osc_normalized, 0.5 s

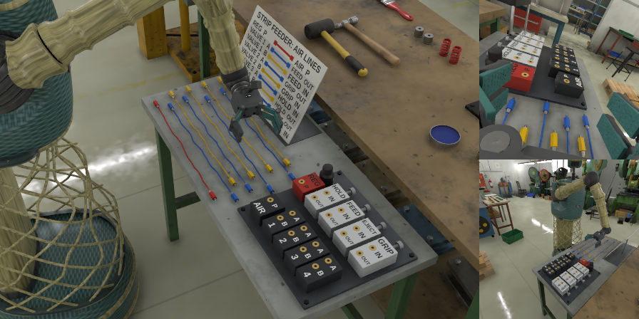R 716 -173 883, 19 -94 -27, -98 -21 6, 112. Base. Camera 431 -1490 2052, 12 72 -69, 99 -16 0

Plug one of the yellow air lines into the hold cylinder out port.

[0.081, 0.197, -0.043, 0.037, -0.093, 0.099, -1.00, 0.000, 0.000, 0.000]
